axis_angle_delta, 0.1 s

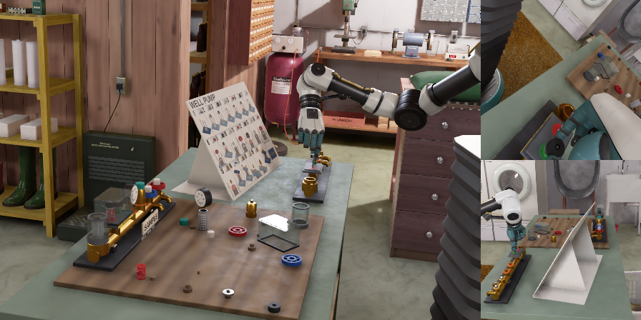R 448 -395 990, 0 0 -100, 0 100 0, 9, tips 15 29 124, 15 63 126, 6 43 74, -10 41 66, -22 39 60. Base. Camera 731 1382 1482, -3 -96 -28, -100 2 4

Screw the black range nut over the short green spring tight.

position: 0.1 0.0 0.0; rotation: -0.04 -0.01 -1.00 11.0; gripper: 0.0; thumb: 0.3 2.7 -1.1; index: 0.5 -2.7 -1.3; middle: 0.0 0.0 -0.3; ring: 0.0 0.0 -0.3; little: 0.1 0.1 -0.2
base: 0.0 0.0 0.0
